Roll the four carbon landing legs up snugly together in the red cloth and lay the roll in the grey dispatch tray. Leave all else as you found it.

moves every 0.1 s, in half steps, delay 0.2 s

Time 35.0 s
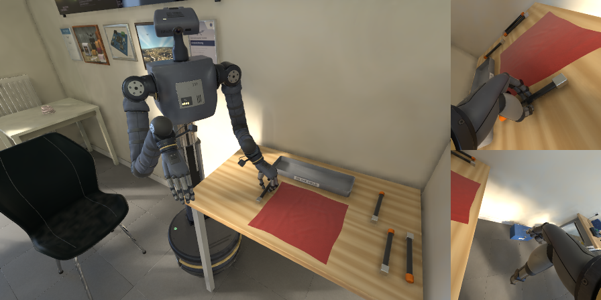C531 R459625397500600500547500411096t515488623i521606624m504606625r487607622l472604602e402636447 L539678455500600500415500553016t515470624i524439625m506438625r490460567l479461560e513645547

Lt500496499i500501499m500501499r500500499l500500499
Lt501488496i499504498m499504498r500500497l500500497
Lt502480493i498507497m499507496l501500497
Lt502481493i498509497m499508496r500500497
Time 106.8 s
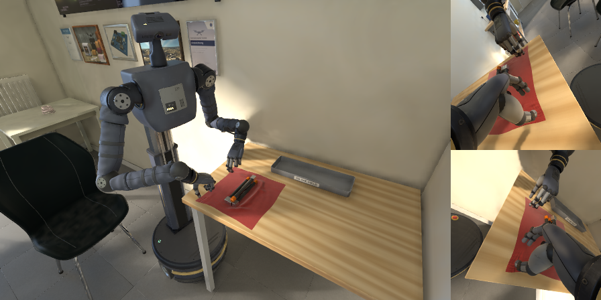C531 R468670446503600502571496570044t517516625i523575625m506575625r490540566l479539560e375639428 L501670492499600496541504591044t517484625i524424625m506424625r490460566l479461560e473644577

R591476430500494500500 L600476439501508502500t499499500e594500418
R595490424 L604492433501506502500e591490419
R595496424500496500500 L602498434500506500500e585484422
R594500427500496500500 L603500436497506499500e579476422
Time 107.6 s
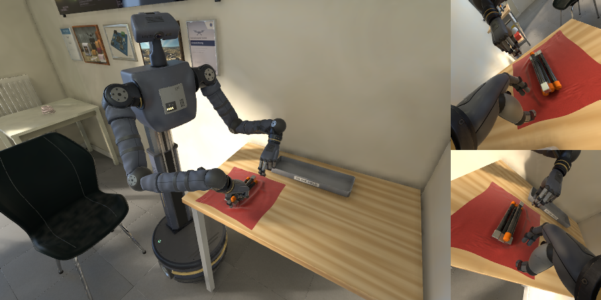C531 R506664416502600504567496574043t515517625i523575625m506575625r490540566l479539560e418626417 L543664466497600496549504587043t515482625i524424625m506424625r490460566l479461560e510637544

R543526465497498499500 L548526470499502498500
R520516482 L523516487
hold
hold
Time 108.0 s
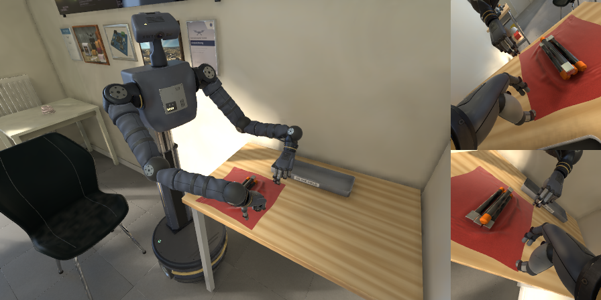C531 R517669408502600503565496576043t515517625i523575625m506575625r490540566l479539560e432617417 L555669459498600496551505586043t515482625i524424625m506424625r490460566l479461560e517632534

R497502499 L498500501
hold
hold
hold
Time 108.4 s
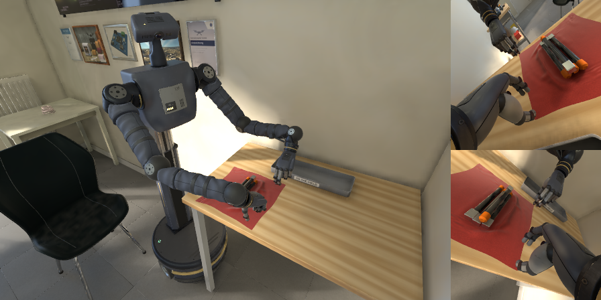C531 R517669407503600503565496576043t515517625i523575625m506575625r490540566l479539560e431617417 L555669459498600496551504586043t515482625i524424625m506424625r490460566l479461560e517632534

R502514504 L497516497
R503530503 L498532495
R503538503 L498538496
R502536499 L499536498
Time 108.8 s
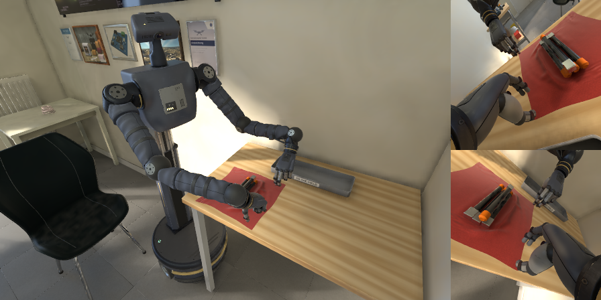C531 R517673408503600503565496576043t515517625i523575625m506575625r490540566l479539560e432617418 L555673458498600496551504586043t515482625i524424625m506424625r490460566l479461560e516632534

R500526500 L500528500
R500516500 L500516500
hold
Rt500504500i500497500m500497500 Lt499497500i500504500m500504500
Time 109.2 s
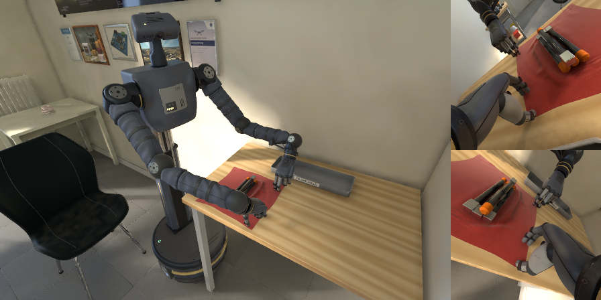C531 R518678408503600503565496576043t515517625i523575625m506575625r490540566l479539560e434616420 L555678458498600496551504586043t515482624i524424625m506424625r490460566l479461560e515632533

R503506501i500499500m500499500 L498506496t500496500i500502500m500502500
R504506505t501510499i500497500m500497500r500500497l500500498 L497506493t501491499i499504500m500504499r500500497l500499498
R506506508t501514497i500495499m500495499 L496506491t501485497i499505499m500505498l501500497
R506506508t500511498r500500497l501500497 L496506491t501488498m500504499r500500497l501499497
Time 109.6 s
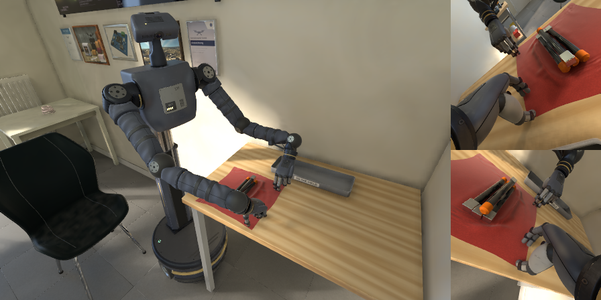C531 R518678408503600502565496576038t515520625i523573625m506573625r490540566l479539559e435616420 L554678458499600496551504586039t515481624i524427625m506427625r490460565l478461559e515632533

R506504508t500510498i500494499m500494499r500500497 L494506492t501489498i500505499m500505499r500500497l501499497
R505502506t500504500i500497500m500497500r500500497l501501497 L495502494t500496500i500502500m500503500r500500497
R505502506t500505499i500496500m500496499r500500497 L495502494t500494499i500504500m500504500r500500497l500500498
R505502506t500506499i499495500m500496499r500500497l500500498 L496502491t500498500r500500497l500500498
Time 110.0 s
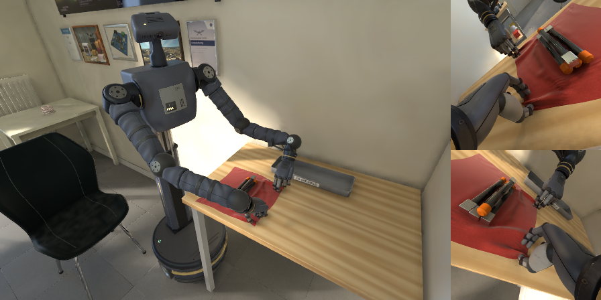C531 R519679410503600503565496576019t516533622i523567624m506567624r491540562l479540556e436616421 L553679456498600496551504586019t516467622i523433624m506433623r490460561l479460555e515633532

R506502508m500496499r500500497l500500498 L496502491t500495499i500504500m500504500l500500498
R505500506t500505499i500496500m500496500l500500498 L495502494t500494498i500504499m500504499r500499497l500499498
R503500503t500504499i500497499m500496500r499501498l500501498 L496502495t500493498i500504499m500504499l500499498
Rt500504500 Lt500495499i500503499m500503499
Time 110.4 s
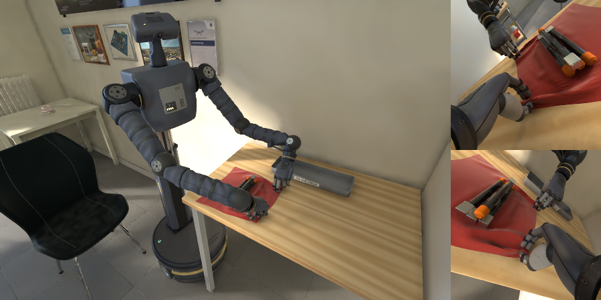C531 R520679411503600503565496576008t516539621i523561624m506562623r491540558l479540553e436616422 L552679454498600496551504586010t516463621i523438624m506438623r490459558l479460553e514633531

Rt500504500i500498500m500497500l500501499 Li500502500r499499499l500499499
Rr500502499l500501499 L499498503t500498500i500502500m500502500
R495494504t500503499i500497500m500497500 L495492504i500502500r499498499
R488486508t500503499i500496499m500497499 L489484509t500498500i500502500m500502500
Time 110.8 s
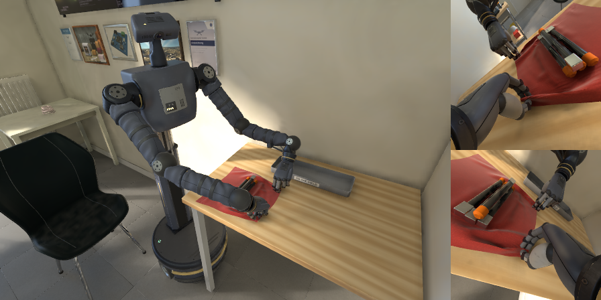C531 R520679411503600503565496576000t516543621i523558624m506558623r490541557l478541552e437616422 L552679454498600496551504586002t516458620i523441623m506441623r490458556l478458551e514633531

R483474512m500497499r500501499 L483472512t500498500i500502500m500502500
R482464515 L481464511t500498500m500502500
R482466513t500503499 L482464513t500498500i500502500m500503500
R485472511i499497500 L487468510t500497500i500503500
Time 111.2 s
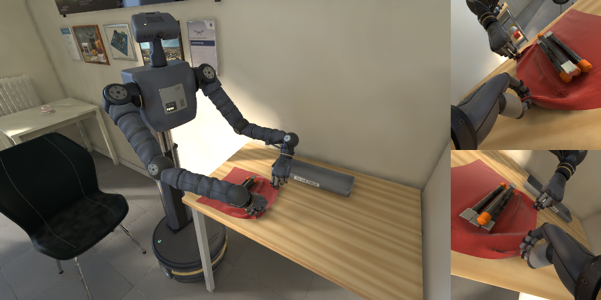C531 R518674414503600502565496576000t516544621i523557623m506556623r490543556l478542551e431620421 L549674456498600496551504586000t516456621i523443624m506443623r490457556l478458551e513634534

R494484505 L492482506t500497499
R499494503m500498500 Lt500496498i499504499m499503499
Rt501504499i500497499 Lt500495498
hold
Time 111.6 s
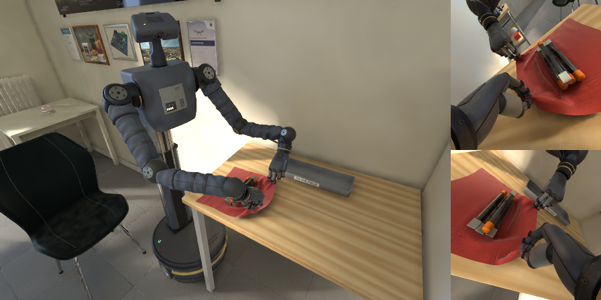C531 R516670415503600503565496576000t515544621i523556624m506555623r490543556l478542551e428622420 L547669458498600496551504586000t516456621i523444624m506444623r490457556l478458551e512635536

Rt501505499i500496499m500498500 Lt501495499
hold
R494490505t501505498m500497499 L494490505
R485476511t501506498i499495499m500496499 L483474512i500504499m500503499
R473466519502500499500 L472464521
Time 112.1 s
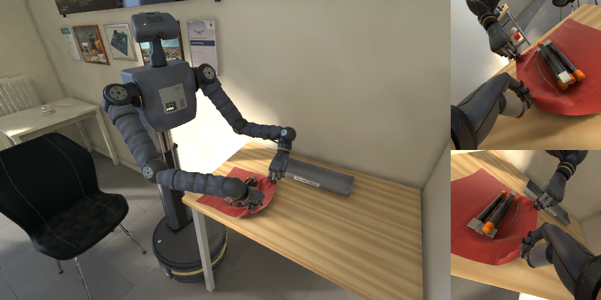C531 R516670415503600503565496576000t516544622i523556624m506555624r490543556l478542551e427622420 L547669458498600496551504586000t516456621i523443624m506445623r490457556l478458551e512635537

R463460525 L460460529499500503500
R457466531504500498500t501508497i499495498 L452464535t500494498i499505498m500503499e476518530
R452472535m500496498 L449472538496500502500e469520534
R448484535504500498500 L447484539
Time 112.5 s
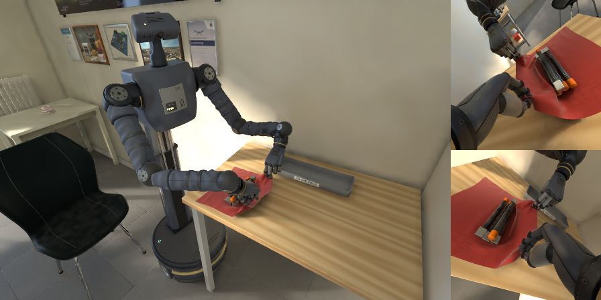C531 R509662420504600503565495576000t516543622i523555625m506554624r490543556l478542551e419627419 L540662463497600495551505586000t516456622i524443625m506445623r490457556l478458551e509638543

R446494536 L446496542499500503500
R448506535504500498500 L448508541499502503500
R453514532 L454520539497502503500
R461524524502500499500 L463528530
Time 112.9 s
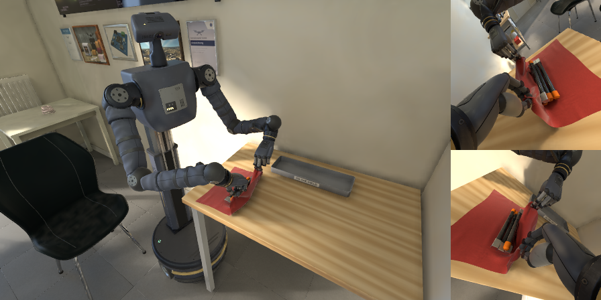C531 R498659427505600505565493575000t516543622i523555625m507554624r490543556l478542551e407632420 L529659471497600494551507586000t516456622i524443624m506445623r490457556l478458551e501642552

R469530519 L473534523
R478534514 L481538515e469508519
R486534508 L490538511
R491524504t500506498i499496499m499498499r500500501l500500501 L494528507t500496498i499504499m500502499r500500501l500501501
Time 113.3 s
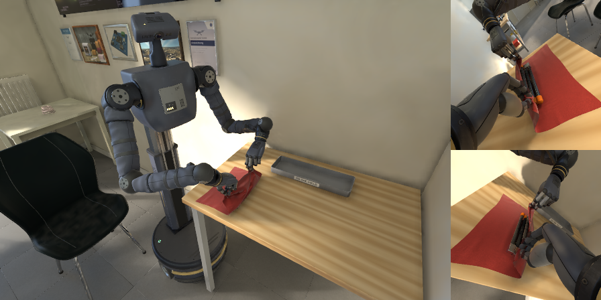C531 R490665432506600506565491575000t516543622i523555625m507554624r490543556l478542551e399636423 L521665477495600492551509585000t516456622i524443624m506445623r490457556l478458551e494644559

R495512502t500498500i500501499m499502500r500499502l500500503 L497512503t500503501i499500500m500498501r501503503l501502503
R496502502t499490502i500506500m500507501r500498505l501498506 L499502503t499511502i500496500m501494501r501503506l500501505
R497498497t499488502i500507500m500508501r500498508l501498507 L500500504t499512503i501494501m501493502r500501505l501502507
R493496494i500506501r500499507 L501498508t499510502i501495501m500494501r500500504
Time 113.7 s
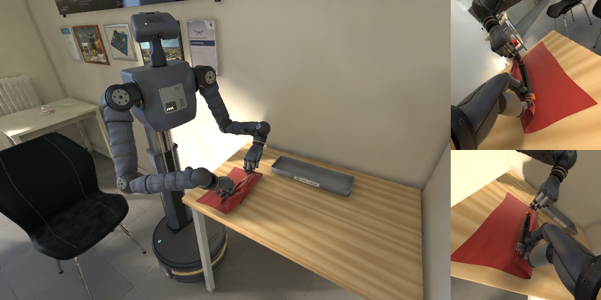C531 R489669433506600507565491575000t516543622i523555624m506555624r490542557l478542553e397637424 L520670478495600492551509585000t516457622i523443625m506444624r490459558l478460553e492644561

R490494492t500496501i500502501m500502501l500499503 L503494512t500504501i500499501m500498501r500500502
R485482491t500496500i500503500m500503500r500500502 L504482518t500504500i500497500m500497500r500500502
R481466491t500499500i500501500m500501500 L504466523t501500500i500500499m500501500r500500502l500500501
R465468505t500491500i500509500m500509500 L486468528502498499500t500508500i500492500m500492500r500500502
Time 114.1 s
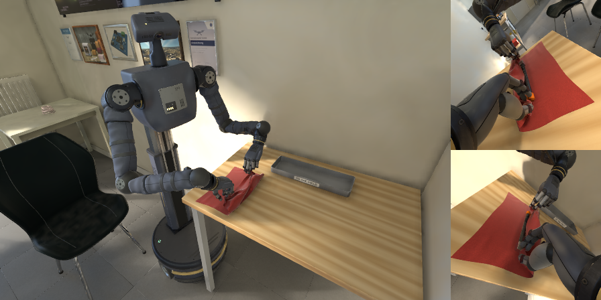C531 R487668432506600507565491575016t515532624i523562625m506562625r490540565l479539559e395636423 L520669480495600493551509585015t515468625i524438626m506438625r490460563l479461559e492644563

R446490527499500503500t500488500i500513500m500512500 L460484538504496498500t500513500i500487500m500487500r500500502
R429514547497500503500 L433506546504494498500e437504550
R420528560495500504500 L416522551504494498500e417502559
R429528556 L423526544504496498500e422496555
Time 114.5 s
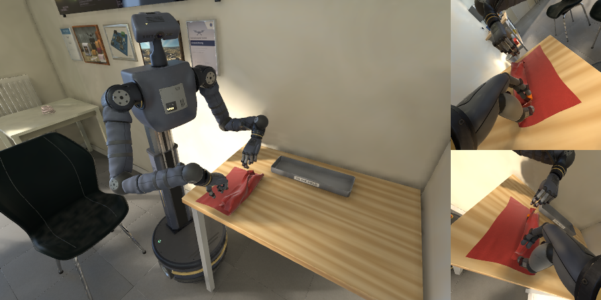C531 R478664435505600506565493575036t515522624i523573625m506572625r490540566l479539560e385637423 L515664487496600494550507587035t515478625i524428625m506428625r490460566l479461560e486644570

R448520541 L448522530503496497500e445494538
R474512520499500503500 L474514514e468496521
R492508506 L491508504
R500502500 L500502500
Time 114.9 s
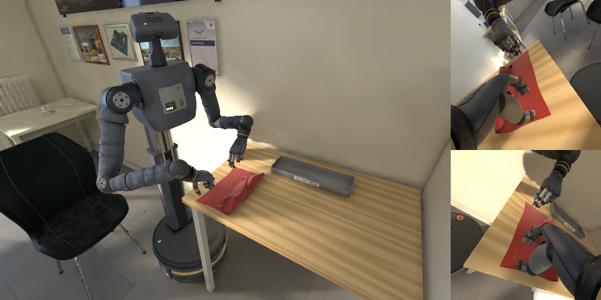C531 R464669445503600504566495575043t515518624i523576625m506575625r490540566l479539560e373638428 L501669496499600496547504588043t515482624i524424625m506424625r490460566l479461560e473643579

hold
hold
hold
R502516499 L500516500
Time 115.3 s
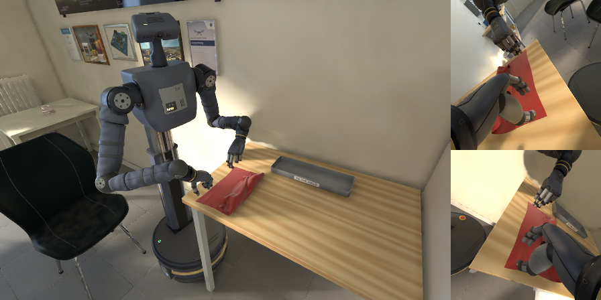C531 R464669446502600503566496575043t515518624i523576625m506575625r490540566l479539560e373638428 L501669496498600496547504588043t515482624i524424625m506424625r490460566l479461560e473643579

R503532501 L500532500
R501538502 L500538500
R501536502 L500534500
R500526500 L500526500
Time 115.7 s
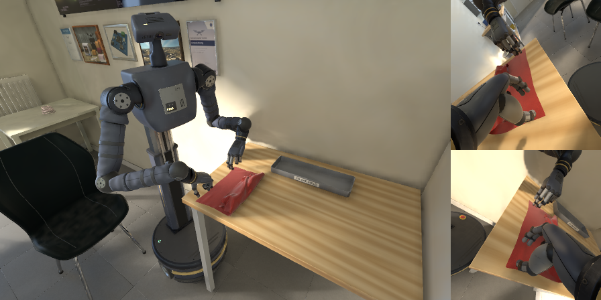C531 R464674446502600503566496575043t515518624i523576625m506575625r490540566l479539560e372639429 L501674496498600496547504588043t515482624i524424625m506424625r490460566l479461560e471643580

R500516500 L500518500
R500508500
Rt500503500i500497500m500497500 Lt500496500i500504500m500504500
R503506503t501503500i500499500m500499500 L499506498t501495500i500502500m500502500
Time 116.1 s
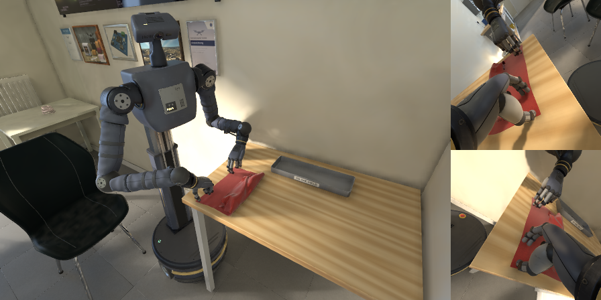C531 R464678446503600503565496575043t515518624i523576625m506575625r490540566l479539560e372639430 L501678496499600496547504588043t515483624i524424625m506424625r490460566l479461560e471643580

R507506506t501508499i500497500m500497499r500500498l500500498 L498506495t501490499i500503500m500504499r500500497l500500498
R508506507t501513499i500496500m500495499r500500497l501500497 L496506491t502485497i499505499m500505498l501500497
R507504506t501510499m500496499 L495506489499500503500t501488498i499504499m500504499r500500497
R505504506t501511498i500495499m500495499r500500497l501501497 L495504489t501489498i499505499m500505499r500500497l501499497
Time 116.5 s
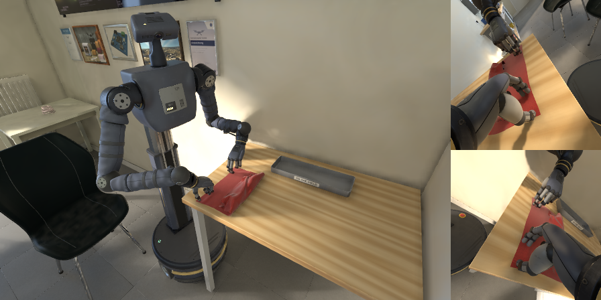C531 R465678447502600503565497575037t515521624i523574625m506573625r490540565l478539559e373640430 L500678496499600497547503588037t514480624i524427625m506428625r490460564l478461559e471643580

R505504506t501510498i500494499m500495499r500500497 L496502491t500496500i500502500m500502500r500500497
R505502506m500495499l500500498 L494502492t500494499i500504500m500503500r500500497l500500498
R507500506i500496500m500496500r500500497l500500498 L495502494t500498500i500502500r500500497l500500498
R507500506t500504500i500496500m500496500l500500498 L497502493t501494499i500504500m500504500l500500498
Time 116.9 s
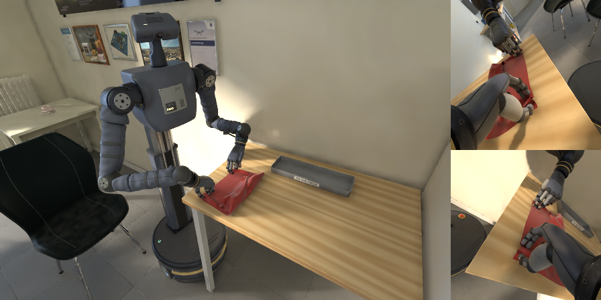C531 R466679448502600503565496575017t516535622i523567624m506566623r490540561l479540555e374640431 L500679494498600496547504588021t516468622i523433624m506433624r490460561l479460555e471643578

R505500506m500496500r500501497l500501498 L497502493t501494499i500504499m500504499r500499498l500499498
R504500505t500504499i500497499l500501498 L498502495t500494499m500504500r499499498l500499498
Rt500504499i500497500m500496500 Lt500495499i500503499m500503499e493502494
Rt500504499i500497500r499501499l500501499 Li500503500m500503499r499499499l500499499
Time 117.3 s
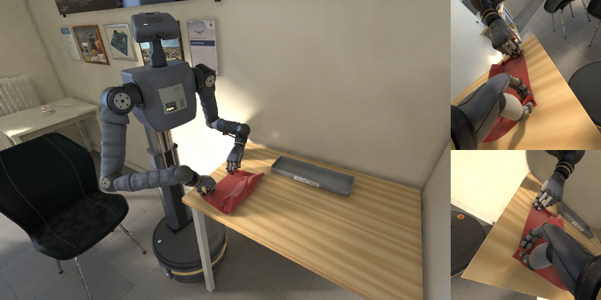C531 R467679449502600503565496575007t516539621i523562624m506561623r491541558l479540553e375641432 L499679492498600496547504588010t516462621i523437624m506437623r491459558l479460553e471644578

Rl500501499 L500498500t500497499l500499499
R505494496t500503500i499497500m500497500r499501499 L506490495t500498500i500502500m500502500r500498499
R509488491r500502499 L516480486502498499500t500498500i500502500m500502500
R515478489498502501500t500503499i500497499m500497499 L520468482505492498500t500498500i500502500m500502500
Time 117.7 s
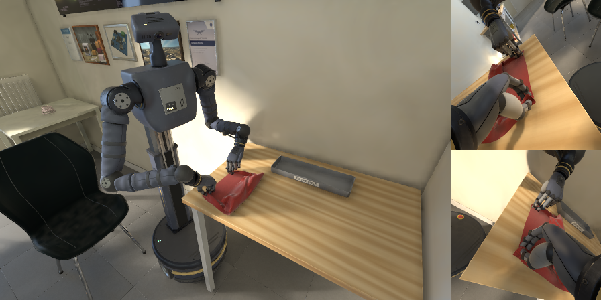C531 R467679449502600503565496575000t516543620i523559624m506558623r490542557l478542551e375641431 L499679492498600496547504588003t516458620i523440623m506440622r490458556l478458551e471644576

R517472490496504502500t500503499i500497499m500497499 L519462483505486498500t500498500i500502500m500502500
R517470490495508504500t500503499i500497499 L511474491504488498500t500498500i500502500m500502500
R512474492497512503500 Lt500497500i500503500m500502500
R507484497498510501500 L500498500t500497499m500503500
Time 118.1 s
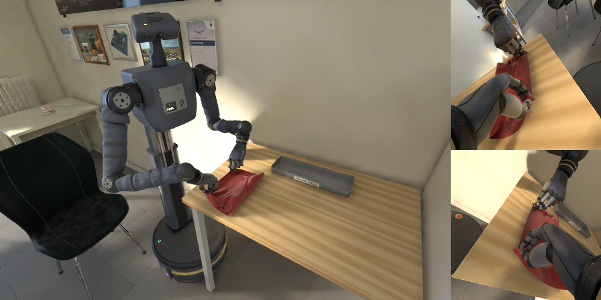C531 R471674447502600502567498574000t516544621i523557624m506556623r490543556l478542551e380640429 L503672489499600499541501591000t516456621i523442624m506442623r490457556l478458551e474645572

Rt500504499 Lt500496499
Rm500497499 Lt500495498i499504499m500504499
Ri499496499
R502500499500502500500 L500500500500498500500
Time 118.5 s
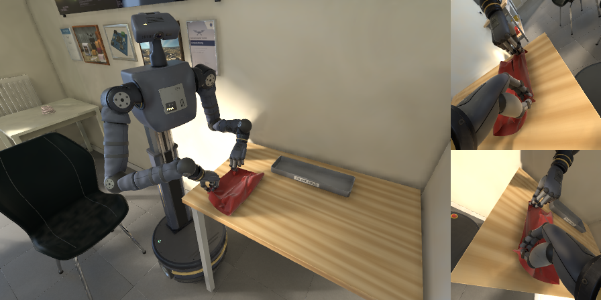C531 R472671446501600500571499570000t516545621i523557624m506555624r490543556l478542551e380640429 L503672489499600500540501592000t516457622i523443624m506444623r490457556l478458551e474645572

R505492496500514500500 L505494498500486500500i500504499
R507484492500530500500t500505499 L511484495500470500500t500494498
R512476488498548501500 L516478491502454499500m499503499e473502495
R519470483498562501500e500518539 L519474489502444499500e479500498
R523470479500568500500t500505498i500495499m500496499e511522548 L523474487500438500500i499505499m500504499e488500503
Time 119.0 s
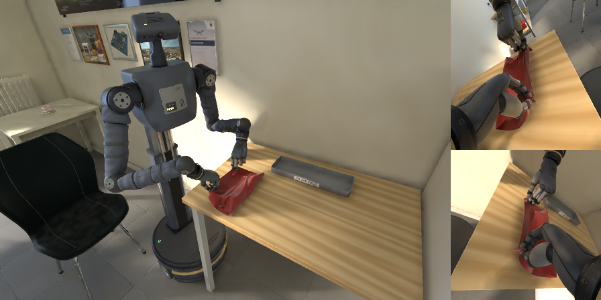C531 R474668444500600500584500554000t516545622i523558624m506556624r490543556l478542551e379641432 L505669487500600500520500598000t516457622i523443625m506444624r490457556l478458551e470646571

R524474476500568500500e518522549 L529476487499436498500e493502499
R528480474500568500500i499494498 L532480483499434498500i499505498e493504485
R530484473500568500500t500506498m499495498 L531484481500436500500t500493498e502506479
R531488471498564501500e538508520 L533488481500442500500m499504498e519504478
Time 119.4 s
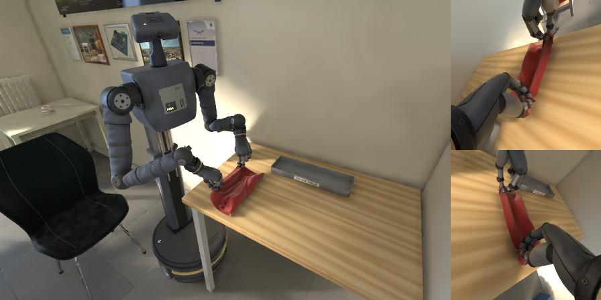C531 R479662440500600501600500506000t516544622i523557625m507555624r490543556l478542551e383646443 L511664484500600500473500596000t516457622i523444625m507445624r490457556l478458551e468646570

R532494470498556501500e535496491 L538492478500450500500e532504479
R538502463498538501500e532490470 L542500477500464500500e540502477
R541510459500518500500e533490472 L544506476502478499500t500493497i499506498e534502474
R535516462e526492480 L541512479
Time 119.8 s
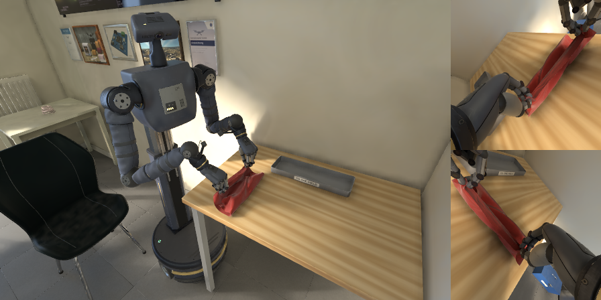C531 R486661433500600500594500467000t516544622i523557625m506555624r490543556l478542551e391646443 L519662480500600500440500580000t516456622i524443625m506445624r490457556l478458551e474647565

R528520470e515492476 L536518483
R521524478t500507497e507492477 L530520489
R515524480 L523520492500500500500t500494498
R508516488t500502499i500497499m500499499r500499502l500499501 L515514495t499498499i499503499m500501500r500501502l500501501
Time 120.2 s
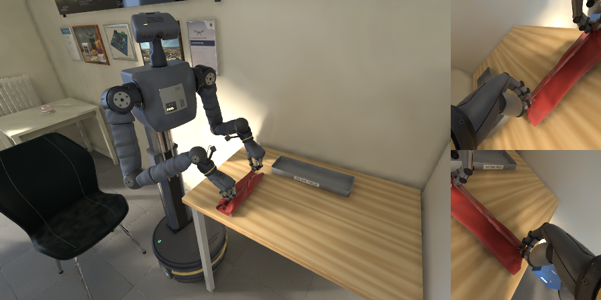C531 R493665427500600501593500464000t516544622i523557624m506554624r490543556l478542551e395644438 L527665476500600500437500578000t517456622i524443625m506446624r490457556l478458551e479648561

Rt499494501i500502500m501504500r500499504l501498505 Lt499506501i500498500m500496501r500501504l500501503
R498500496t499488502i501505501m501508501r500496507 L503500503t498512502i500495500m501493501r500503507l501503506
R498500495t499487502i500506501r500498507l501499507 L504500505t499513502i500494501m501493501r500502507l501502507
R498496490t499492502r500499505 L507498506t499508502r500501505
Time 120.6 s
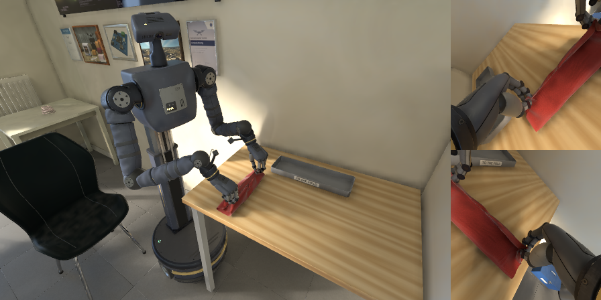C531 R494667425500600500593500464004t516539623i523559625m506558624r490541560l479540555e396644438 L529667475500600500437500577004t516461623i524442625m506442624r490459560l478460554e480647560

R496492486t500495500i500503500m500504500r500501503 L510492508t500505501i500497501m500496501
R494476483t500497500r500500502 L513472509i500498500r500500502
R489460476 L510456507500494500500t500503500i500497500m500497500l500500501
R479456463t500499500 L487468491499468498500t500509500i500491500m500492500e485508467
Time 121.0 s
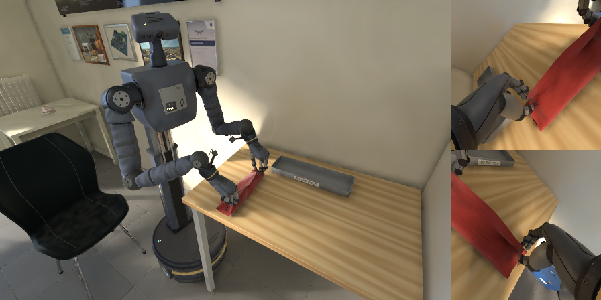C531 R494665422500600500593500464019t515530624i524564625m507564625r490540566l479539559e395643436 L531665477500600500437500577019t515470625i524437626m507436626r490460565l479461559e482647561

R463462448 L461490472499440498500m500492500e474510457
R447466432 L449508466499438498500e486506465
R440468426 L458514471499452498500e499502474
R452476443 L477512484500474500500e502500484
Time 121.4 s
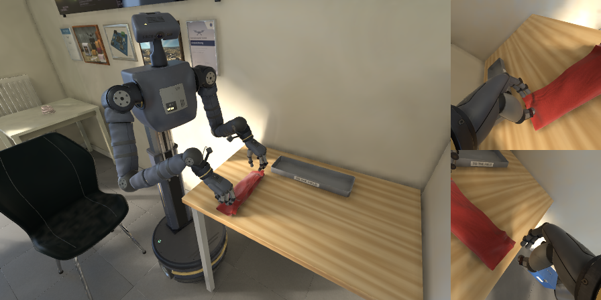C531 R486656411500600500594500465020t515529624i524564625m507565625r490540566l479539559e391640429 L525661473501600500415501552035t515478625i524428626m507428626r490460566l478461560e480648554

R469484466
R486494484
R496498495
hold
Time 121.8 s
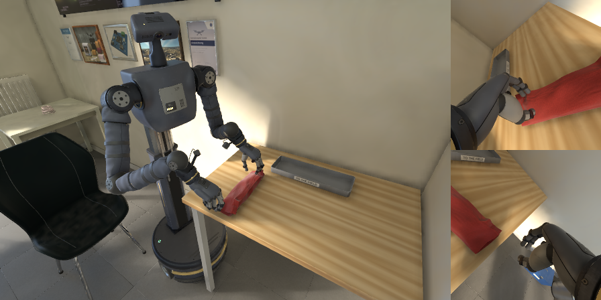C531 R479652402500600500594500465020t515529624i524564625m507565625r490540566l479539559e385638424 L522663471501600500409501542036t515479625i524428626m507428626r490460566l478461560e480648552

hold
B500500499
B500500489
B500500472
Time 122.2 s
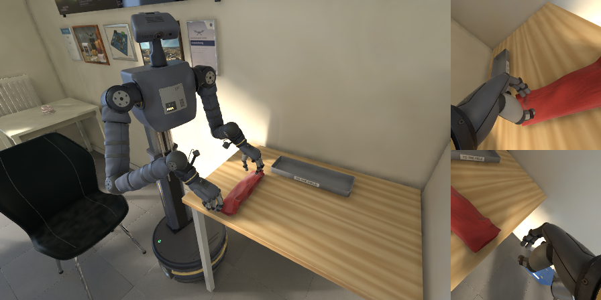C531 R479652402500600500594500465020t515529624i524564625m507565625r490540566l479539559e385638424 L522663470501600500409501542036t515479625i524428626m507428626r490460566l478461560e480648552

R497500499 L499500498 B500500455
B500500446
R497500497 L497500497 B500500448
B500500459
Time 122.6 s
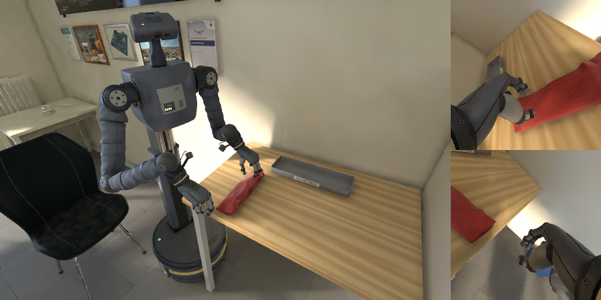C531 R465652396500600500589500454020t515529624i524564625m507565625r490540566l479539559e374637428 L516663458501600500415501552036t515479625i524428626m507428626r490460566l478461560e483648544

B500500477
R503500503
L503500503
hold
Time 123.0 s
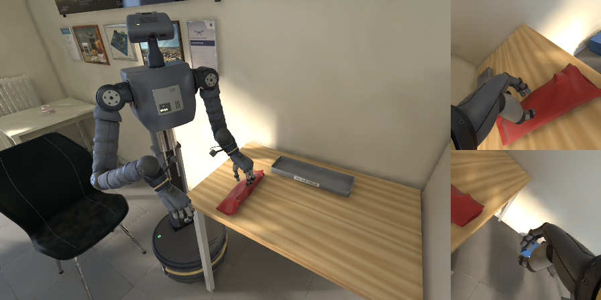C531 R454652392500600500585500447020t515529624i524564625m507565625r490540566l479539559e367637432 L510663450501600500419501559036t515479625i524428626m507428626r490460566l478461560e485648538

R500500500
hold
hold
L500502500
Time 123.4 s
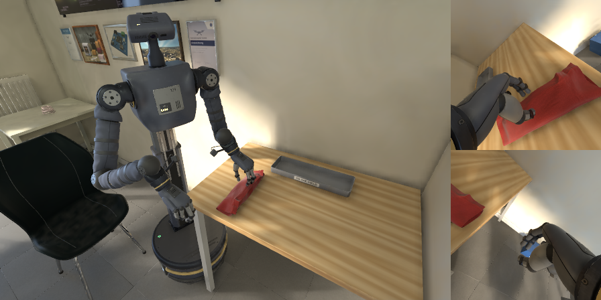C531 R455652392500600500585500447020t515529624i524564625m507565625r490540566l479539559e367638432 L511663451501600500419501559036t515479625i524428626m507428626r490460566l478461560e485648539

L501518502e514496511
L501534502e527494521
L501540502e519496522
L500538500e503498516
L500528500e496500511
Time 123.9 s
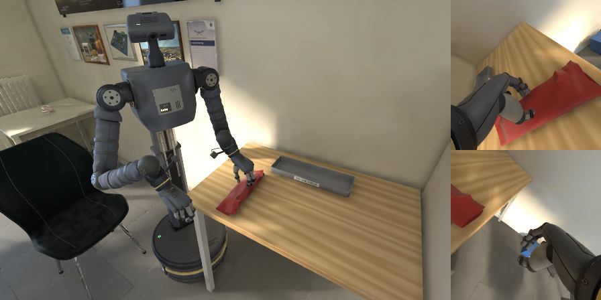C531 R455652392500600500585500447020t515529624i524564625m507565625r490540566l479539559e367638432 L511668451501600500419501559036t515479625i524428626m507428626r490460566l478461560e488648542

L500518500e497500508
L500510500
hold
hold
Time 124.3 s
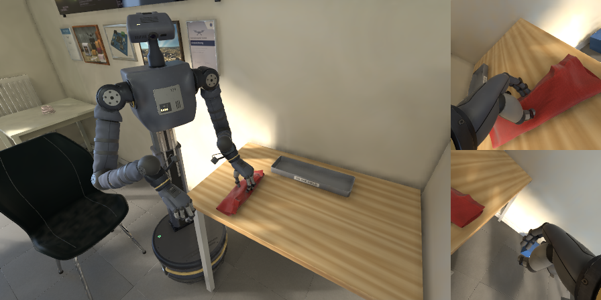C531 R455652392500600500585500447020t515529624i524564625m507565625r490540566l479539559e367637432 L511673451501600500419501559036t515479625i524428626m507428626r490460566l478461560e488647544

Lt500494500i500505500m500505500
Lt500493500i500506500m500506500
Li500506500m500506500
L500500500t500494500i500506500m500506500
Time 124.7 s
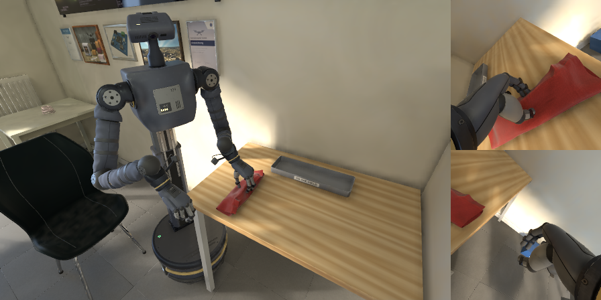C531 R455652392500600500585500447020t515529624i524564625m507565625r490540566l479539559e367637432 L511673451501600500419501559028t515475625i524432626m507431626r490460566l478461560e488647544

Lt500495500i500506500m500506500
Lt500495500i500506500m500506500
Lt500495500i500507500m500506500
Lt500494499i500507499m500507499
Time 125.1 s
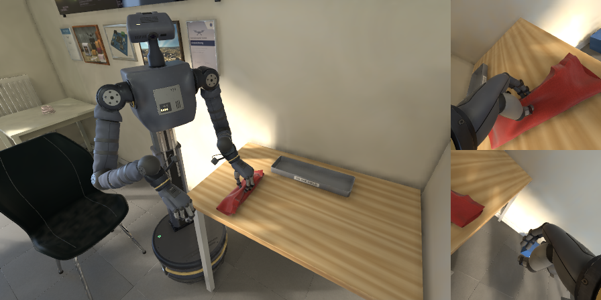C531 R455652392500600500585500447020t515529624i524564625m507565625r490540566l479539559e367637432 L511673451501600500419501559016t515469625i524438626m507438626r490460566l478461560e488647544

Lt500494499i500508499m500507499
Lt500496499i499509499m499508499
Lt501491498i499505499m499505498
Lt502481495i498509497m499509496r500499498l501499498
